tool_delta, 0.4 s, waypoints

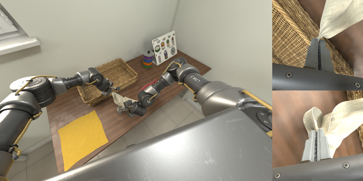R -92 670 318, -50 77 38, -32 -58 75, 2. L -212 636 458, -2 92 40, -34 37 -87, 2. Base. Camera 786, 0 81 59, 100 0 0

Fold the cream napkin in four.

R494516488498502467501 L490503487503498489501 B500500500
